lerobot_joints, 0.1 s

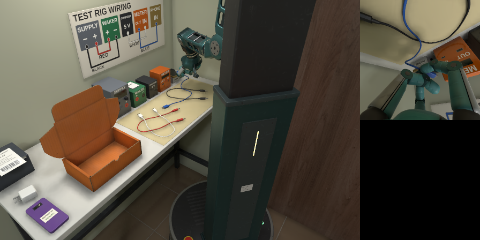R joints -17 0 90 -24 -88 -39, 453 76 68, 49 22 -85, 35 84 42, 16, tips 0 29 105, 9 5 134, -8 5 134. Torso joints 817. Base. Camera -744 390 641, 80 -20 -57, -24 -97 -1
{"j1.pos": -16.6, "j2.pos": 0.1, "j3.pos": 89.9, "j4.pos": -23.7, "j5.pos": -87.7, "j6.pos": -38.8, "grip.pos": 11, "thumb_x.pos": 0.0, "thumb_y.pos": 29.1, "thumb_z.pos": 105.0, "index_x.pos": 8.8, "index_y.pos": 5.1, "index_z.pos": 133.8, "middle_x.pos": -7.9, "middle_y.pos": 4.6, "middle_z.pos": 133.8, "t1.pos": 816.9, "forward.pos": 0.0, "left.pos": 0.0, "turn_left.pos": 0.0}

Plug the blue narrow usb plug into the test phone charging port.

{"j1.pos": -9.9, "j2.pos": 8.7, "j3.pos": 80.0, "j4.pos": -15.8, "j5.pos": -96.4, "j6.pos": -36.3, "grip.pos": 1, "thumb_x.pos": 0.0, "thumb_y.pos": 29.2, "thumb_z.pos": 104.9, "index_x.pos": -2.0, "index_y.pos": -0.8, "index_z.pos": 124.5, "middle_x.pos": 2.8, "middle_y.pos": -1.2, "middle_z.pos": 124.4, "t1.pos": 817.0, "forward.pos": -0.1, "left.pos": 0.0, "turn_left.pos": 0.0}
